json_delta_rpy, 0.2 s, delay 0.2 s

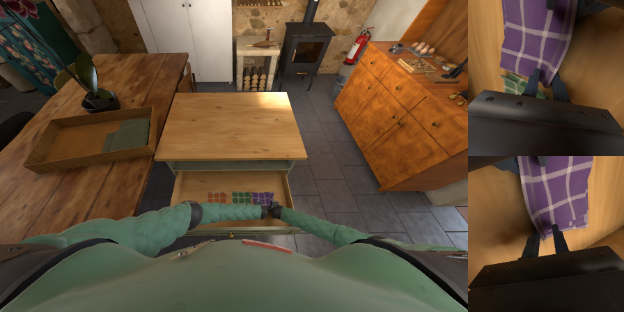R 500 -282 392, 43 3 -90, 90 0 43, 26. L 502 -176 390, 42 -3 -91, -91 0 -42, 25. Base. Head 0 55. Camera 131 -5 1600, 57 0 -82, 0 -100 0

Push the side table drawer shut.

{"right": {"position": {"x": -4.3, "y": -0.3, "z": 8.4}}, "left": {"position": {"x": -4.1, "y": 0.2, "z": 8.5}}}
